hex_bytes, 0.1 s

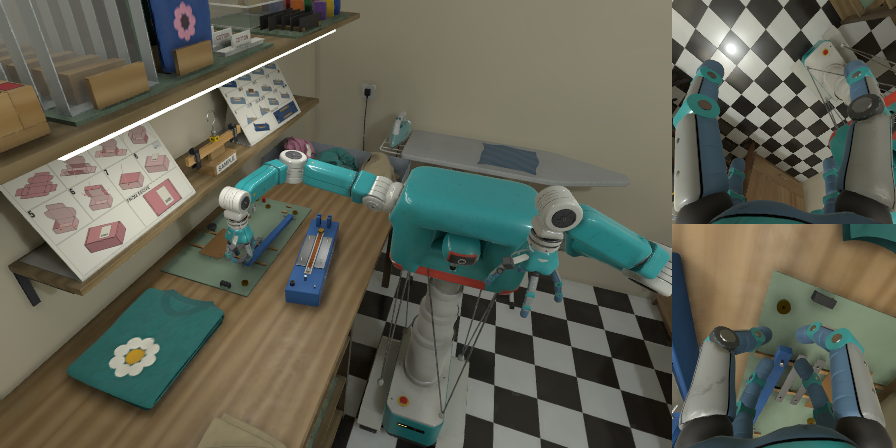R -270 827 961, -1 100 1, -71 -1 70, 35, tips 0 -24 123, 24 0 123, 0 24 123, -24 0 124. L 439 609 624, 0 100 -1, -95 0 32, 126, tips 0 73 123, 73 0 123, 0 -73 123, -73 0 123. Base. Camera 1773, 2 58 81, 100 -4 0

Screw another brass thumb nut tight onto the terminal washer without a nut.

8147EB90A7FB80D7F2B9C800800800800800800800800800800800800800800800800800800000800800800800800800800800800800800800800800800
